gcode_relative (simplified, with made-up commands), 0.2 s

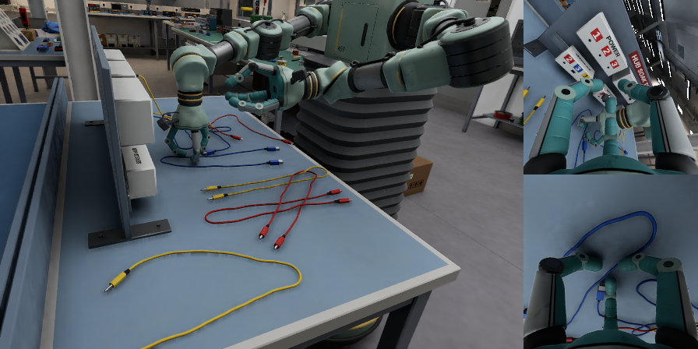R 621 51 2, 0 0 -100, 1 -100 0, 26, tips 0 -21 133, 18 10 132, -18 11 133. L 571 216 216, 98 -14 -10, 10 -1 99, 26, tips 0 21 147, 18 -11 147, -19 -11 147. Base. Camera 827 859 384, -41 -79 -46, -90 43 8

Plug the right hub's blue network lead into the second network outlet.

T1 G91 G1 X1.6 Y1.7 Z-0.4 A-0.1 B-1.1 C0.0 S27.0
T2 G91 G1 X-0.1 Y0.3 Z0.0 A0.0 B0.0 C0.0 S26.6
